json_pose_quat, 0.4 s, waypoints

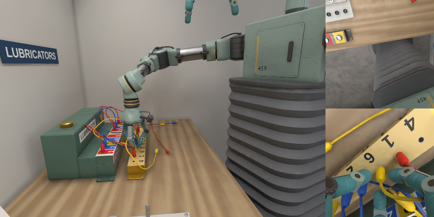R 544 -247 79, 0 0 -100, 100 0 0, 27, tips 0 -21 146, 19 11 146, -18 11 147. L 383 -22 519, 0 0 -100, 0 -100 0, 142, tips 0 82 147, 71 -41 147, -71 -41 147. Base. Camera 713 441 384, -39 -89 -23, -91 40 -3
{"right": {"position": [0.544, -0.247, 0.079], "rotation": [0.001, -0.708, -0.706, 0.000], "gripper": 0.027, "thumb": [0.000, -0.021, 0.146], "index": [0.019, 0.011, 0.146], "middle": [-0.018, 0.011, 0.147]}, "left": {"position": [0.383, -0.022, 0.519], "rotation": [0.001, -1.000, 0.000, 0.002], "gripper": 0.142, "thumb": [0.000, 0.082, 0.147], "index": [0.071, -0.041, 0.147], "middle": [-0.071, -0.041, 0.147]}, "base": [0.000, 0.000, 0.000]}

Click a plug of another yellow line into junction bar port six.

{"right": {"position": [0.549, -0.247, 0.115], "rotation": [0.020, -0.719, -0.695, 0.018], "gripper": 0.029, "thumb": [0.000, -0.021, 0.147], "index": [0.021, 0.013, 0.147], "middle": [-0.019, 0.010, 0.147]}, "left": {"position": [0.383, -0.022, 0.518], "rotation": [0.000, -1.000, 0.000, 0.002]}, "base": [0.000, 0.000, 0.001]}
